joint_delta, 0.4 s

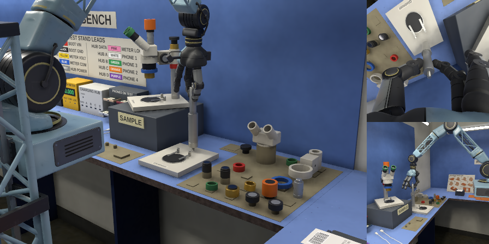R joints 5 35 8 98 -2 45 -53, 756 20 240, 3 6 -100, 58 81 6, 18, tips 0 -22 175, 30 96 176, 0 19 177, -30 95 176. Torso joints 625. Base. Camera -526 -855 599, 78 56 -29, 58 -82 -2

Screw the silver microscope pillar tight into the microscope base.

R500503500501500496500485t500523490i500500499m500465482r500500500
